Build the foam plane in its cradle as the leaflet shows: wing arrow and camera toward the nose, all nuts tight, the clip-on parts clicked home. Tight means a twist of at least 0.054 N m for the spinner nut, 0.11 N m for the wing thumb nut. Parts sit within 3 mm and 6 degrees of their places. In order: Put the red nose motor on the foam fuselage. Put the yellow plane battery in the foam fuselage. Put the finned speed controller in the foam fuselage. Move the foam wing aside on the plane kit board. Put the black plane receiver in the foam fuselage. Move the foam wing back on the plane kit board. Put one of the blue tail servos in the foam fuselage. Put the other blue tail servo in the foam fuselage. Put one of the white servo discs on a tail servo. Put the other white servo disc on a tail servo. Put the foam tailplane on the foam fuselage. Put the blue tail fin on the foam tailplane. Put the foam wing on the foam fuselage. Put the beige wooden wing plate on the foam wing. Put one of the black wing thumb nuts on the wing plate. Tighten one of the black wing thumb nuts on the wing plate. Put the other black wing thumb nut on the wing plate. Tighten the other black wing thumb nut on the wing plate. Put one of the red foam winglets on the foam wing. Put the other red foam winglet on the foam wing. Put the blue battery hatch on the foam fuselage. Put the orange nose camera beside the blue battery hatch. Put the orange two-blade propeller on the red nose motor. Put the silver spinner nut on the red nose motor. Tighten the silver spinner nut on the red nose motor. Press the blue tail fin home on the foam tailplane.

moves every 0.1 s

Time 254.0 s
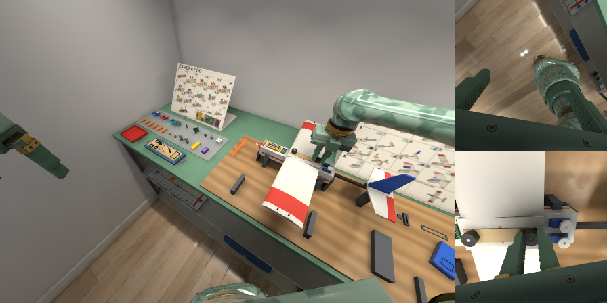C546 R581608341501600500589499455018e621542283 L402562292501600500599499514110e362524233 E492546

R500500498500555500500
R500500498499556501500
R500500499499556501500
R500500499499549500500
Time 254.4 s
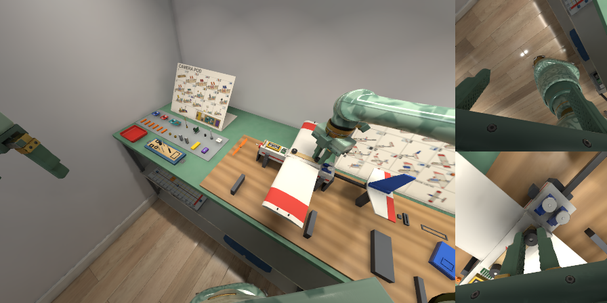C546 R581608341501600500529499404018e621541283 L402562292501600500599499514110e362524233 E492546

R500500499500539500500
R500500499500525500500
R500500499500511500500
hold
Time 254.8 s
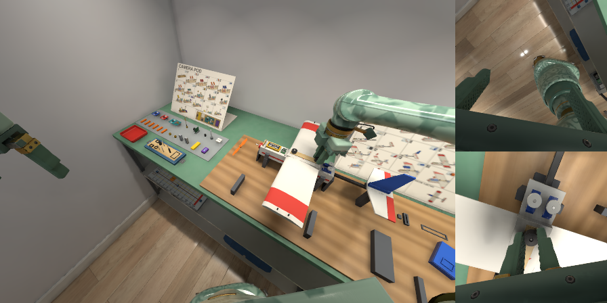C546 R581608341501600500499500400018e621540283 L402562292501600500599499514110e362524233 E492546

hold
R500500499500500500510
R500500499500500500509
R500500500500498500500
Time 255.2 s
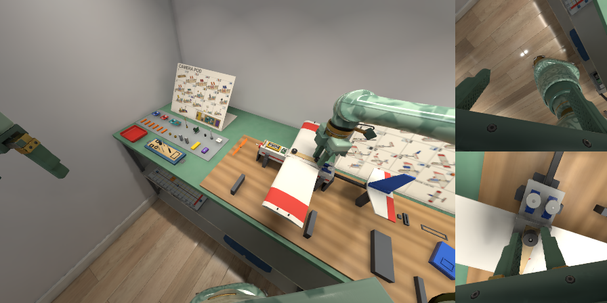C546 R581608341501600500499500400027e621540283 L402562292501600500599499514110e362524234 E492546

R500500500500488500500
R500499500500476500500
R500499500500462500500
R500499500500451500500e500500500
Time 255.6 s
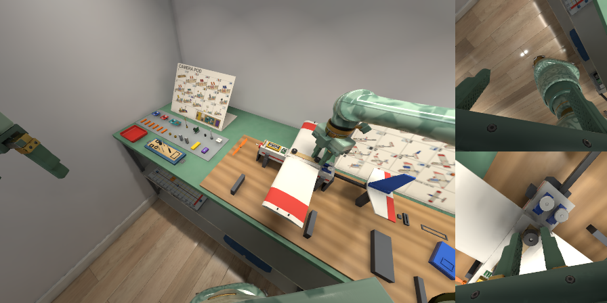C546 R581608341501600499540499408027e621541283 L402562292501600500599499514110e362524234 E492546

R500500499500446500500
R500499500500445500500
R500500499500444500500
R500500500501444500500
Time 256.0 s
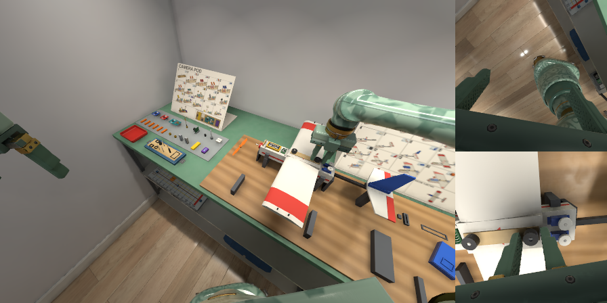C546 R580608341500600499594499466027e621542283 L402562292501600500599499514110e362524233 E492546

R500500500501444500500
R500499499500445499500
R500499499500445499500
R500500500500444500500
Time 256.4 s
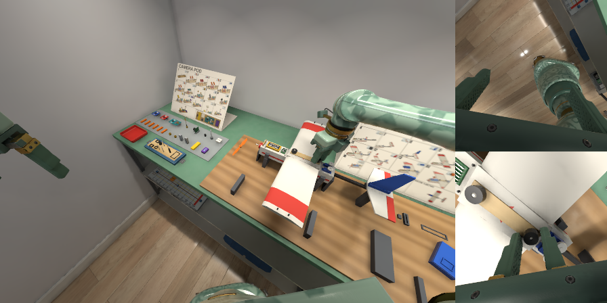C546 R580608341501600500593499536027e621544283 L402562292501600500599499514110e362524233 E492546

R500500500500445500500e500500500
R500499500500445500500
R500499500501445500500
R500500499501445500500
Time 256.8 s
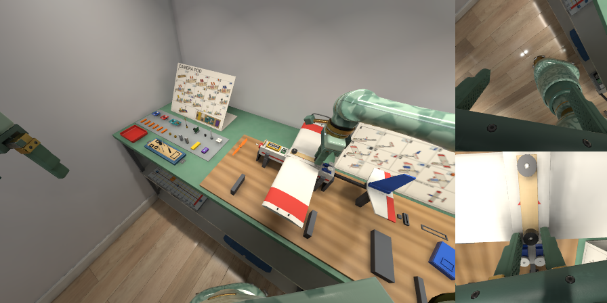C546 R581608341500600500528500596027e621545282 L402562292501600500599499514110e362524233 E492546

R500500499500444500500
R500499500500444499500
R500499500501444499500
R500499500501445500500
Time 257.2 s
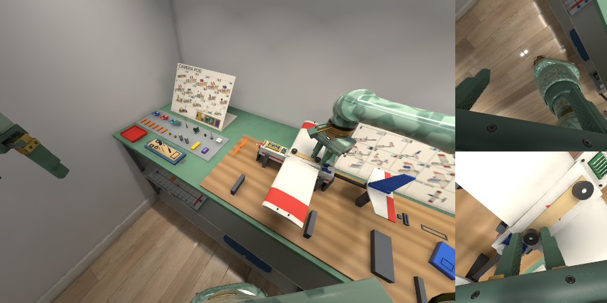C546 R580608341501600500449501586027e621547282 L402562292501600500599499514110e362524233 E492546

R501500499500445500500
R500500499500445500500
R500500500500444500500e499501501
R500499500501444500500
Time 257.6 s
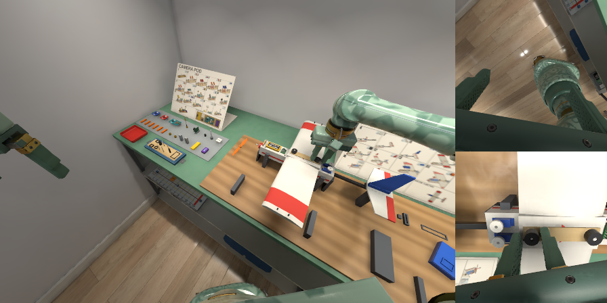C546 R580608341501600499402501522027e621548282 L402562292501600500599499514110e362524233 E492546

R500499500501445500500
R500500499500445500500
R500500499500444500500
R500499500501446500500
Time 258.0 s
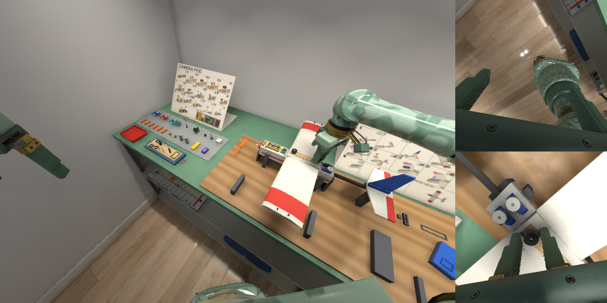C546 R580608341500600499417500444027e621550282 L402562292501600500599499514110e362524233 E492546

R500499500501456500500
R500500499500468500500
R500500499500483500500
hold
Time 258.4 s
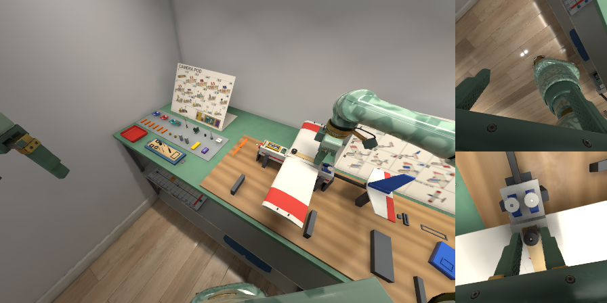C546 R580608341500600500445500417027e621551282 L402562292501600500599499514110e362524233 E492546

hold
R500499500500500500487
hold
hold
hold
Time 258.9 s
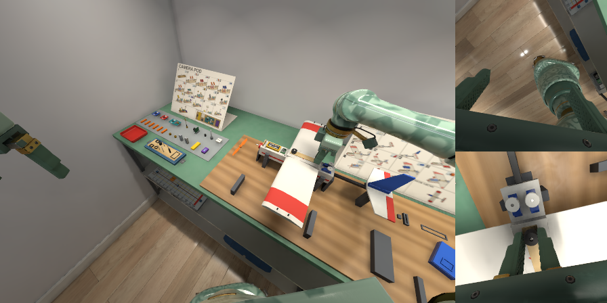C546 R580608341500600499445500416019e621551282 L402562292501600500599499514110e362524233 E492546

R500500499500502500493
R500500499500512500504
R500500499500524500500
R500500500500538500500e500494501
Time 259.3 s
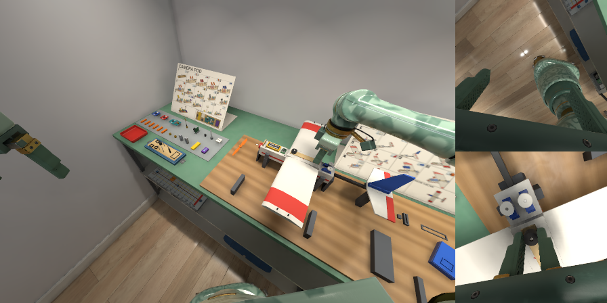C546 R580608341500600500431500427019e621551282 L402562292501600500599499514110e362524233 E492546

R500500500500549500500
R501500500500554500500
R501500499500555500500
R500500499499555500500
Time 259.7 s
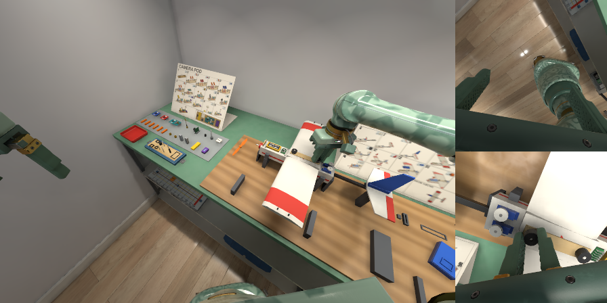C546 R581608341501600500400501494019e621549282 L402563292501600500599499514110e362524234 E492546

R500500499499556500500
R500500499500556500500
R500500499500555500500
R501500499500555501500
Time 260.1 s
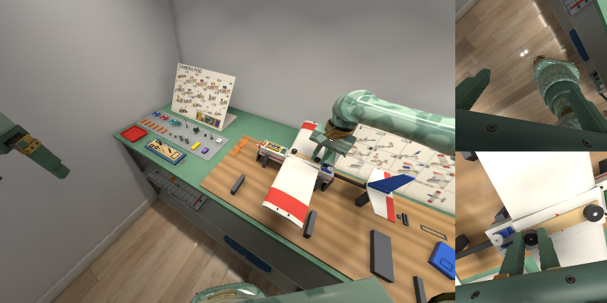C546 R580608341501600500435501576019e621548282 L402563292501600500599499514110e362524234 E492546

R501500500500556501500
R501500499499556500500e500493501
R501500499499555500500
R501500499499555500500
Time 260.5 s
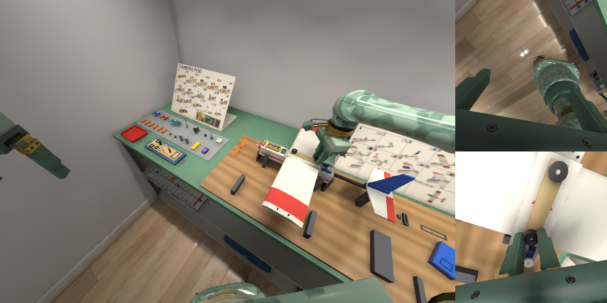C546 R580608341501600500511500599019e621546282 L402563292501600500599499514110e362524233 E492546

R501500499500556500500
R501500499500555500500
R501500499499555500500
R501500499499556500500
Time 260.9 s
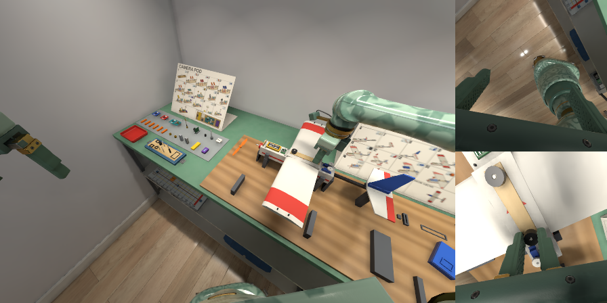C546 R580608341501600500580500561019e621545283 L402563292501600500599499514110e362524233 E492546

R501500499500556500500
R500500499500555500500
R500500499500555501500
R500500499500556501500e501493499
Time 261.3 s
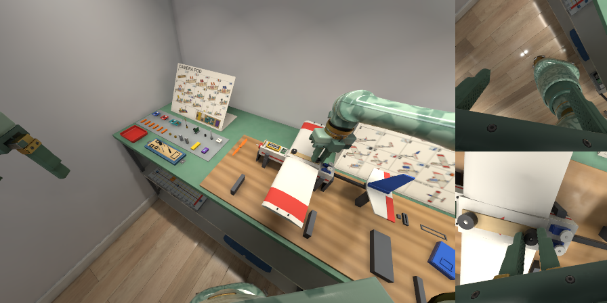C546 R580608341501600500599499483019e621544283 L402563292501600500599499514110e362524234 E492546

R501500499500556500500
R500500499499555500500
R500500499499555501500
R500500499500556501500
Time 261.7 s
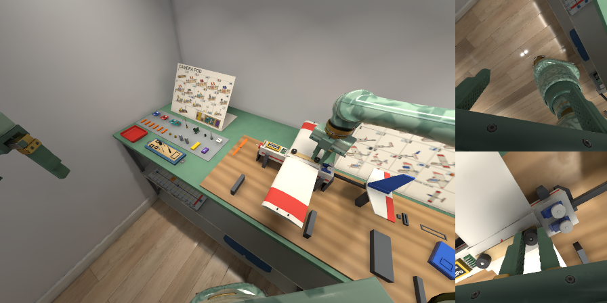C546 R580608341501600499564499423019e621541283 L402563292501600500599499514110e362524234 E492546

R500500499500554500500
R500500499500544500500
R500500499500532500500
R500500499500517500500
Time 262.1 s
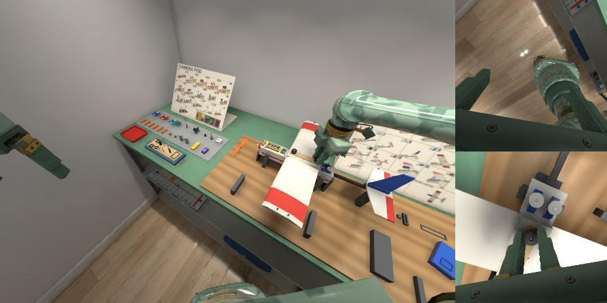C546 R580608341501600500501500400019e621540283 L402563292501600500599499514110e362524234 E492546

R500500499500506500500
hold
hold
R500500499500500500510
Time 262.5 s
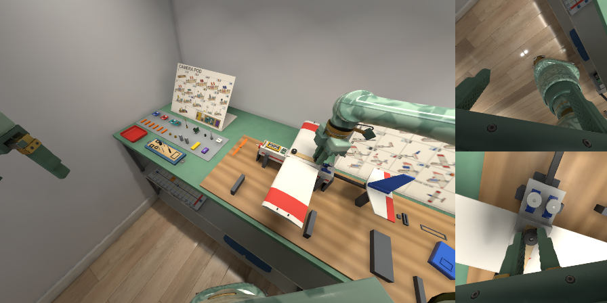C546 R580608341501600500499500400019e621540283 L402563292501600500599499514110e362524234 E492546

R500500499500500500508
hold
hold
R500500500500498500500
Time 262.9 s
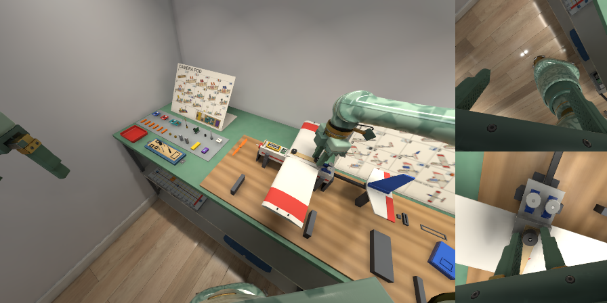C546 R580609341501600500499500400027e621540283 L402563292501600500599499514110e362524234 E492546

R500500500500488500500
R500499500500476500500
R500499500500462500500
R501500500500451500500
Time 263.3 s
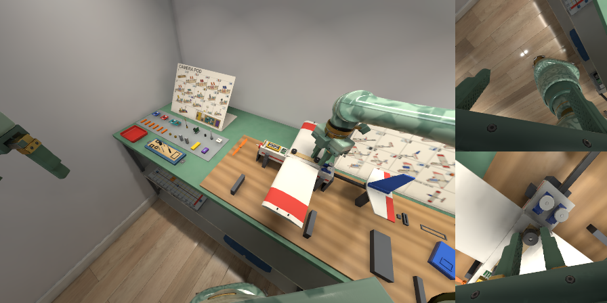C546 R580609341501600500540499408027e621541283 L402563292501600500599499514110e362524234 E492546

R501500500500446500500e500500500
R500500499500444500500
R499499500501444500500
R500499499500445500500
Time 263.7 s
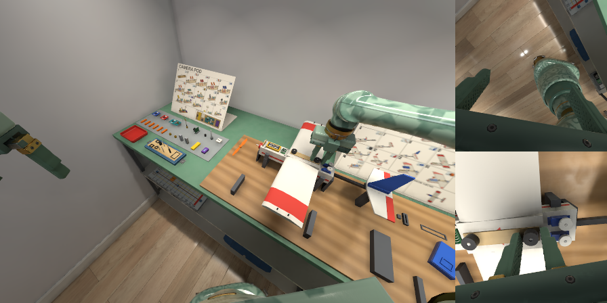C546 R580609341500600500594500466027e621542283 L402563292501600500599499514110e362524234 E492546

R501499500500445499500
R500500500500445499500
R500500500500444500500
R500499499500444500500
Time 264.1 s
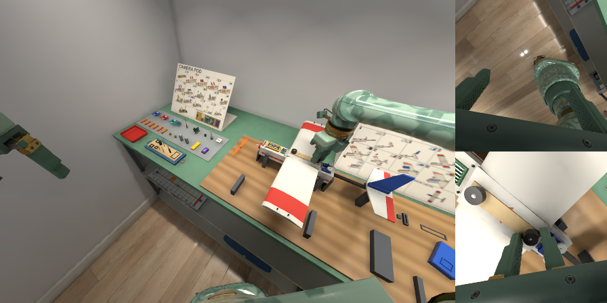C546 R580609341501600499593500536027e621544283 L402563292501600500599499514110e362524234 E492546

R500499499501445500500
R500499500501445500500
R500500500500444500500e500501500
R500500500500444500500
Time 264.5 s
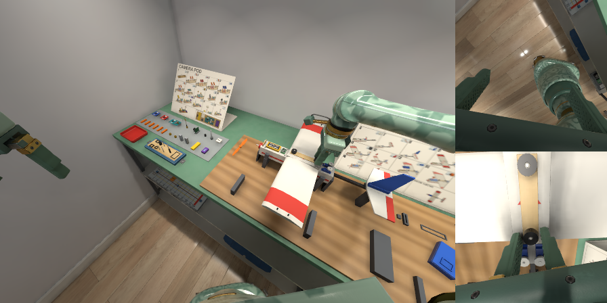C546 R580608341500600500528500596027e621545283 L402563292501600500599499514110e362524234 E492546

R500499500500445500500
R500500499500445499500
R500500499501445499500
R500500499501444500500
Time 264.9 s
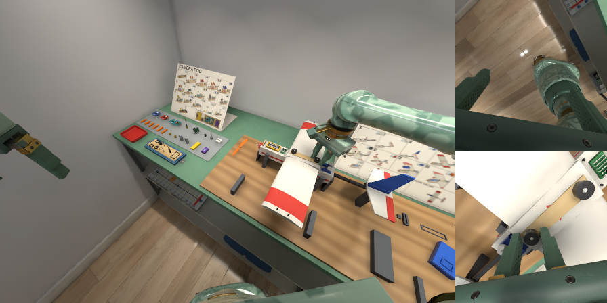C546 R580608341501600500450501586027e621547282 L402563292501600500599499514110e362524234 E492546

R500499500500444500500
R500499500500445500500
R500500500500445500500e500501500
R500500499501444500500
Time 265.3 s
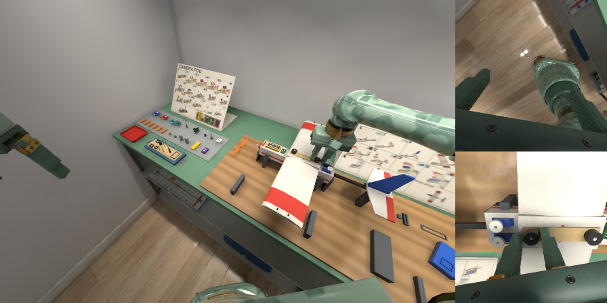C546 R580608341501600499403501522027e621549282 L402563292501600500599499514110e362524234 E492546

R500499499501444500500
R500499499500445500500
R500499500500445500500
R500500500500447500500
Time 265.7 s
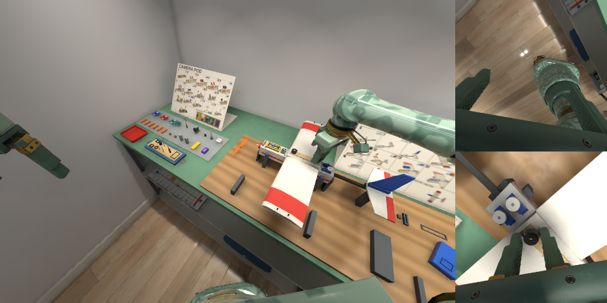C546 R580608341500600499417500445027e621550282 L402563292501600500599499514110e362524233 E492546

R501500500500456500500
R500500500500468500500
R500499500501482500500
hold
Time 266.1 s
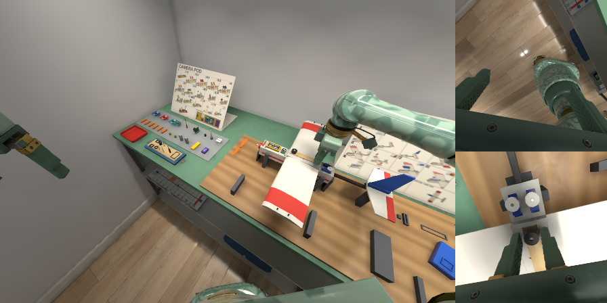C546 R580608341501600500445500416027e621552282 L402563292501600500599499514110e362524233 E492546

hold
hold
R500500499500501500488
hold
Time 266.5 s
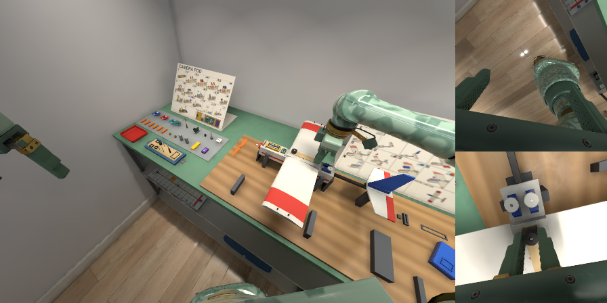C546 R580608341501600500445500417019e621551282 L402563292501600500599499514110e362524234 E492546

hold
hold
R500500500500506500493
R500500500500517500504
R500500500500531500500
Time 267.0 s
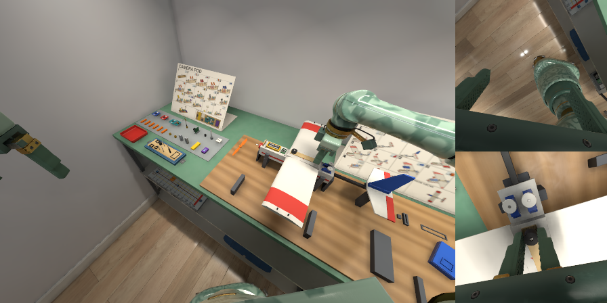C546 R580608341501600500436500424019e621551282 L402563292501600500599499514110e362524234 E492546

R500500500499544500500e500492502
R500500500499552500500
R500500499500555500500
R500500499500555500500
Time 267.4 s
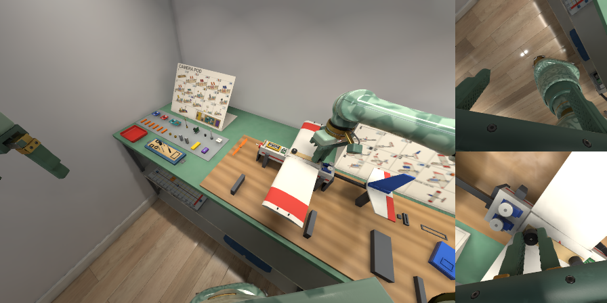C546 R580608341501600500401501484019e621549282 L402562292501600500599499514110e362524233 E492546

R500500499500555500500
R501500500500556500500
R501500500500556501500
R501500500500556501500
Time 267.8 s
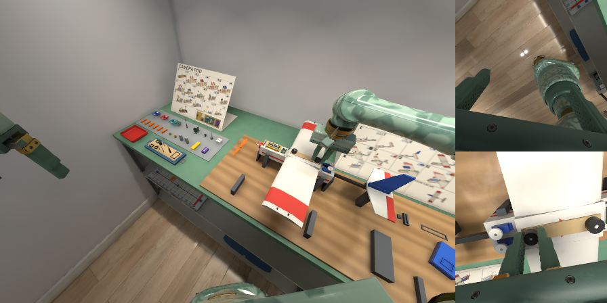C546 R581608341501600500421501561019e621548282 L402562292501600500599499514110e362524234 E492546

R501500499500556500500
R501500499500555500500
R501500499500555500500
R501500500499556500500
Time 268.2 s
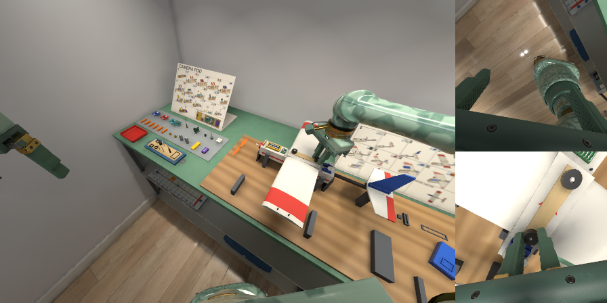C546 R580608341501600500490500600019e622546282 L402562292501600500599499514110e362524233 E492546

R501500499499556501500
R501500499500555500500e500493501
R501500499500555500500
R501500499499556500500
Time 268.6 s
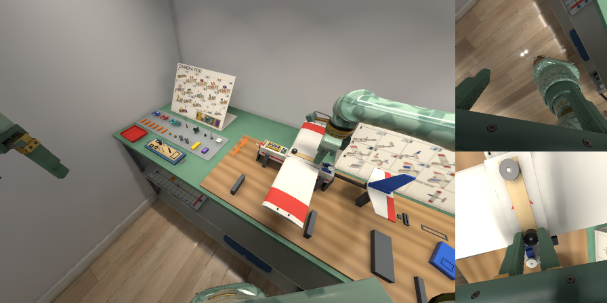C546 R580608341501600500558500582019e621544283 L402562292501600500599499514110e362524233 E492546

R501500499499556500500
R501500499499555500500
R501500499500555500500
R501500499500555500500
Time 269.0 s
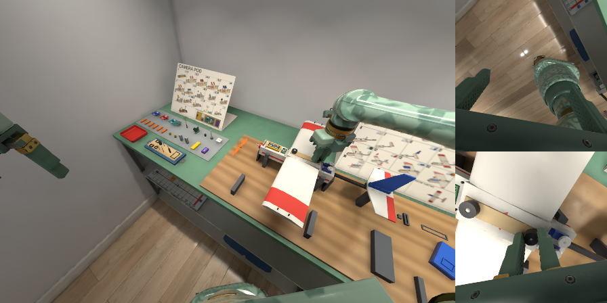C546 R580608341501600500600499504019e621543283 L402562292501600500599499514110e362524233 E492546

R501500499500556501500
R500500499500556501500
R500500499500556500500
R500500499500555500500e500493500
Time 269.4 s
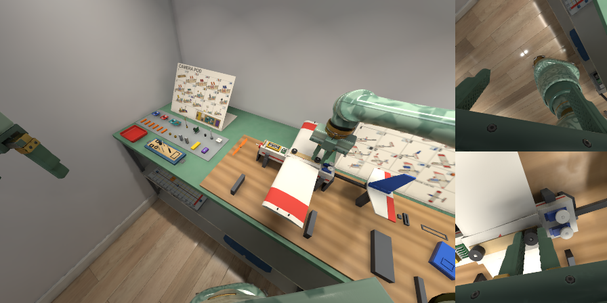C546 R580608341501600500571499429019e621542283 L402562292501600500599499514110e362524233 E492546

R500500499500555500500
R500500499500549500500
R500500499500539501500
R500500499500525501500
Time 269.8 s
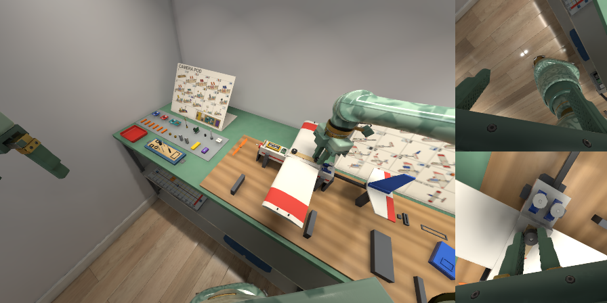C546 R580608341501600500508500400019e621540283 L402562292501600500599499514110e362524233 E492546

R500500499500511500500
hold
hold
R500500499500500500510
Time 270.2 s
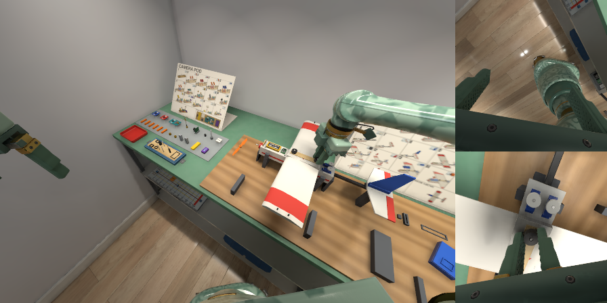C546 R580608341501600500499500400019e621540283 L402562292501600500599499514110e362524233 E492546

R500500499500500500508
hold
hold
R500500500500498500500
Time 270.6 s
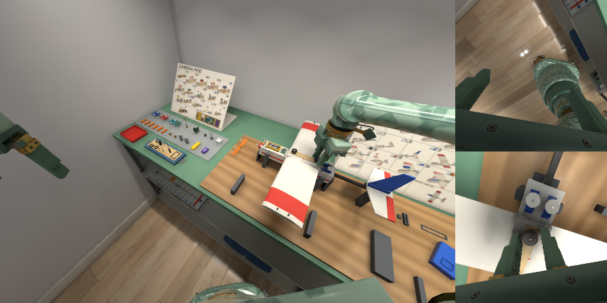C546 R580608341501600500499500400027e621540283 L402562292501600500599499514110e362524234 E492546

R500500500500489500500
R500499500500477500500
R501499500500462500500
R500499500500450500500
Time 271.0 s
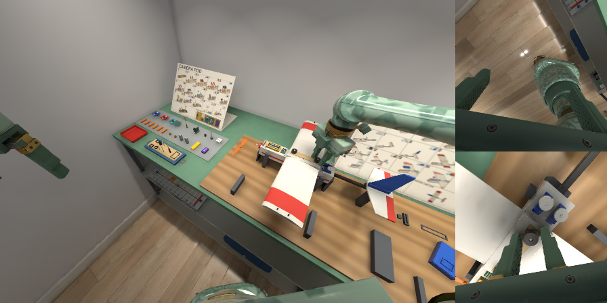C546 R581608341501600500539500408027e621541283 L402562292501600500599499514110e362524234 E492546

R500500500500445500500
R500500500500445500500
R500500499500445500500
R500499499500444500500e500500500
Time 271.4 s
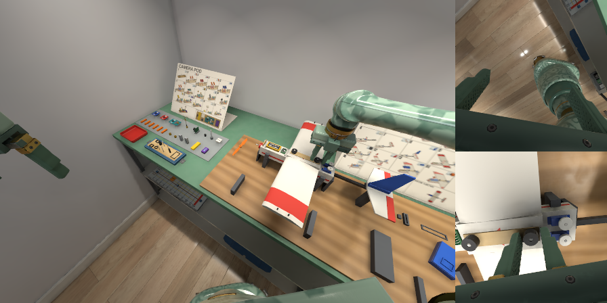C546 R580608341500600499594499465027e621543283 L402562292501600500599499514110e362524233 E492546

R500499499500444499500
R500499500501444500500
R500500500500445500500
R500500500500445500500
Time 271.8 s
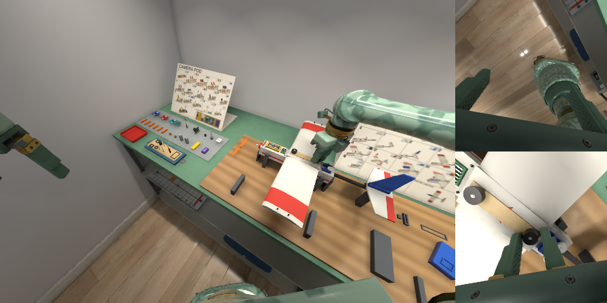C546 R580608341501600499590500545027e621544283 L402562292501600500599499514110e362524234 E492546

R500500500500444500500
R500500499501444500500
R500499499501445500500
R500499500501445499500
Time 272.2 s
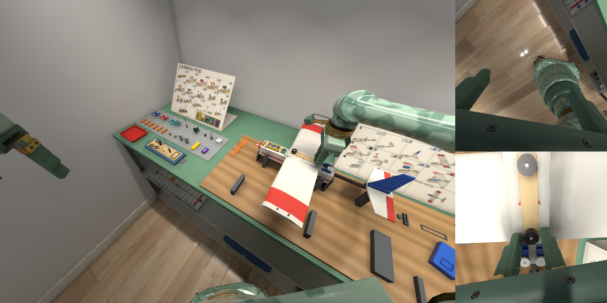C546 R580608341500600500529500596027e621546282 L402562292501600500599499514110e362524234 E492546

R500499500500444499500e500501500
R500500500500444500500
R500500500500445500500
R500500499500445500500
